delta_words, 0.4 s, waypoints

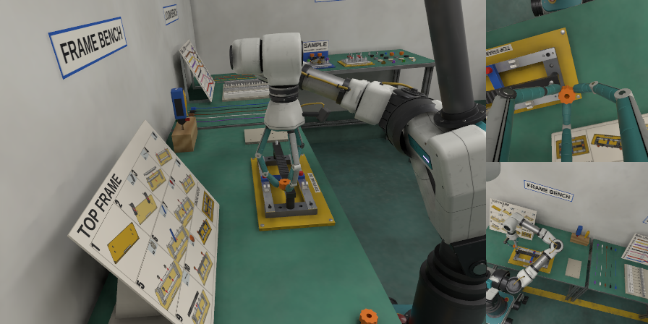R 70 405 661, 0 100 0, -67 0 -74, 23, tips 0 -18 199, 16 9 199, -16 9 199. Base. Camera 510, -3 46 89, 100 7 0

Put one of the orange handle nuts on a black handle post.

R left 1 down 1 away 22 ccw 18 close 15t500506499i494496498m507495497 B500500500
